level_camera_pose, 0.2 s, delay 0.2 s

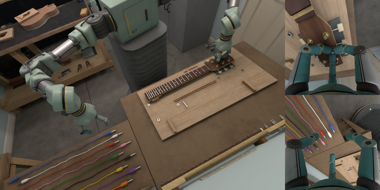R -315 575 221, 0 100 0, 58 0 82, 80, tips 0 -48 147, 42 24 147, -42 24 147. L 378 688 651, 4 100 -2, -56 4 83, 7, tips 0 11 132, 10 -6 132, -10 -6 132. Base. Camera 739, -14 84 52, 99 16 0
R421644305500600500558500582080t500500500i500500500m500500500 L595672413504600498444504583007t500500500i500500500m500500500 B500500500

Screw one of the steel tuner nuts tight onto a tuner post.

L595672413503600497455504589000t500494496i492505494m508505494
